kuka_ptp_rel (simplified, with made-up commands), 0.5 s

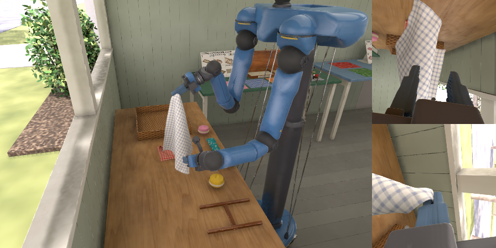R joints -38 14 137 -32 -96 -73, 519 -23 471, 87 0 -50, 50 1 87, 2. L joints 24 8 96 61 -105 90, 495 194 236, 22 -83 -52, 98 19 11, 40. Torso joints 803. Base. Camera 700 1114 929, -18 -86 -48, -98 21 -2

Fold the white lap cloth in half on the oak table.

R: GRIP(2.8)
